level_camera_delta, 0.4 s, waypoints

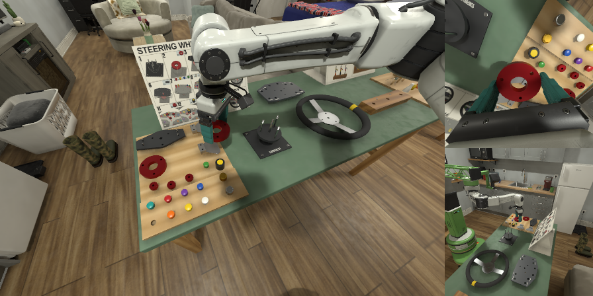R -20 316 329, 0 100 1, -43 1 -90, 85. Base. Camera 436, 0 78 63, 100 0 0

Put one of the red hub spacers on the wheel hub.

R585482527499591500490 B500500500
